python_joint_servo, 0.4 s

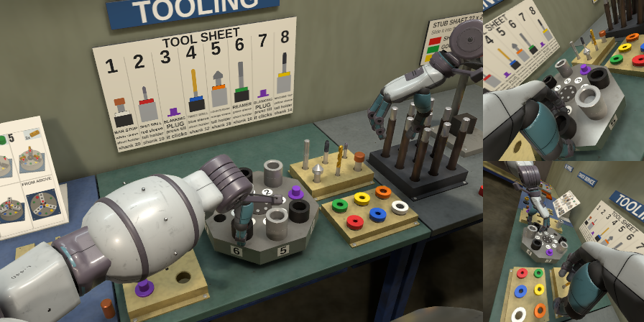R joints 106 68 -74 101 103 -61 -29, 722 -334 244, 1 0 -100, 55 84 1, 45, tips 22 25 153, 34 91 155, 9 91 154. L joints 100 46 -87 112 47 -59 50, 719 79 88, 0 0 -100, -90 43 0, 57, tips 22 -19 153, 34 -97 155, 10 -97 154. Torso joints 426. Base. Camera 64 318 766, 77 -29 -57, -37 -93 -4
right.servo_j([1.846, 1.192, -1.298, 1.756, 1.801, -1.069, -0.505])
right.gripper.move(0.045)
right.move_thumb(0.022, 0.025, 0.153)
right.move_index(0.034, 0.091, 0.155)
right.move_middle(0.009, 0.091, 0.154)
left.servo_j([1.745, 0.812, -1.522, 1.960, 0.814, -1.024, 0.868])
left.gripper.move(0.057)
left.move_thumb(0.022, -0.019, 0.153)
left.move_index(0.034, -0.097, 0.155)
left.move_middle(0.010, -0.097, 0.154)
torso.move(0.426)
base.move(0.000, 0.000, 0.000)

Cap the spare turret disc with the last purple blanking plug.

right.servo_j([1.847, 1.192, -1.297, 1.758, 1.800, -1.070, -0.502])
right.gripper.move(0.046)
right.move_index(0.034, 0.091, 0.154)
left.servo_j([1.827, 0.853, -1.496, 2.006, 0.916, -1.070, 0.835])
left.gripper.move(0.052)
left.move_thumb(0.022, -0.023, 0.153)
left.move_index(0.034, -0.092, 0.155)
left.move_middle(0.009, -0.094, 0.154)
